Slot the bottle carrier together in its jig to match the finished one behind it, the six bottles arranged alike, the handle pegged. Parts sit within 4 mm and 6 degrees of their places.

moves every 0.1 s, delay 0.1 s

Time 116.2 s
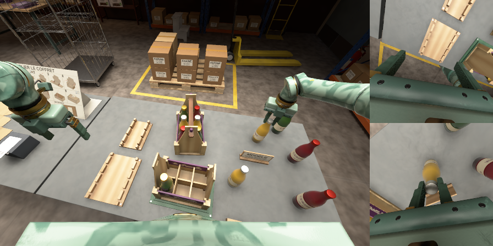C551 R603633359499600500589501455027e612547293 L407598313500600499600500500110e366535254 E500552

R499479499
R497465498
R493455496
R485451492
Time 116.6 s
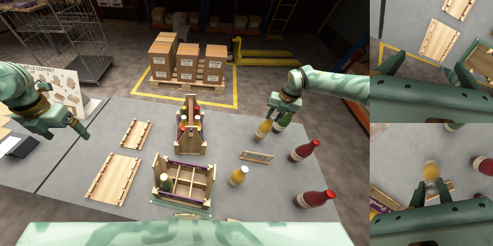C551 R603623358500600500589500455027e614542292 L407598313500600499600500500110e366535254 E500552

R475454488
R465464483
R457474479
R451484477
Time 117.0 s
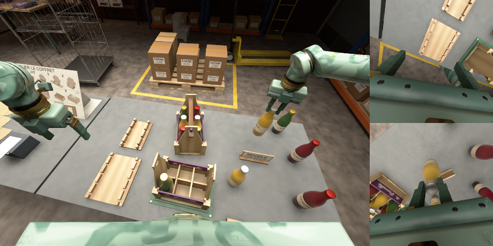C551 R591607352500600501589500455027e618532288 L407598313500600499600500500110e366535254 E500552

R448490477
R447494478
R447495478
R447496478
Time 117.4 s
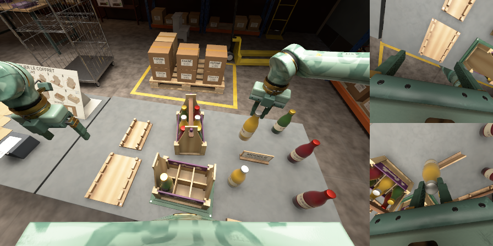C551 R573603344500600501589500455027e617529289 L407598313500600499600500500110e366535254 E500552

R447496478
R447496478
R447496478
R448496477
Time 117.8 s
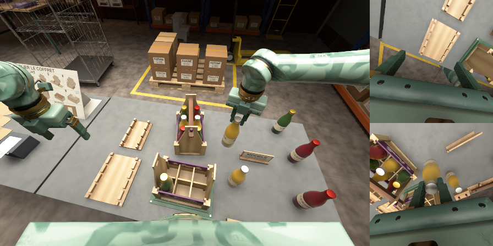C551 R548602334500600500589500455027e609528296 L407598313500600499600500500110e366535254 E500552

R449497475
R451496473
R452496471
R453496468
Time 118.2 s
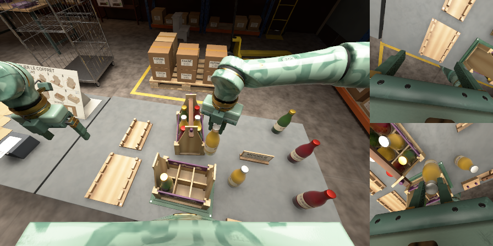C551 R526601323500600500589500455027e596529303 L407598313500600499600500500110e366535254 E500552

R455497466
R460499467
R466501470
R476504477
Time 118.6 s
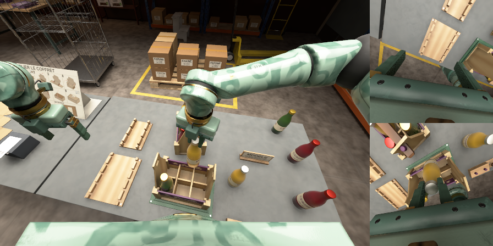C551 R508601309500600500589500455027e581530309 L407598313500600499600500500110e367535254 E500552

R486506485
R494504493
hold
R501499500501500500500
